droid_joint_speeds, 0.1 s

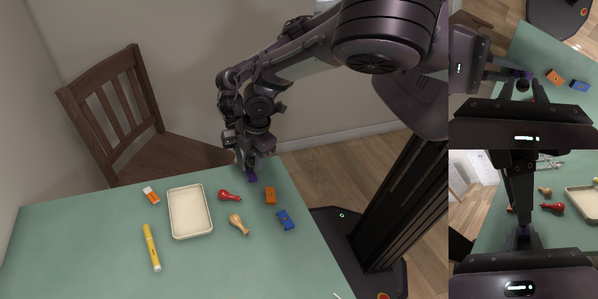R joints 31 45 -51 83 -63 26 -169, 428 -84 18, -11 88 -46, 99 12 -1, 24. L joints 110 -9 -130 91 -47 19 -143, 424 -62 63, 0 0 -100, -45 89 0, 37. Torso joints 734. Camera 570 446 642, -9 -70 -71, -99 14 -1

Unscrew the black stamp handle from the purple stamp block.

[0.01, -0.01, 0.00, -0.01, 0.00, 0.00, 0.00, 0.99, 0.04, -0.02, -0.04, 0.02, 0.07, 0.02, -0.26, 0.84, 0.000]
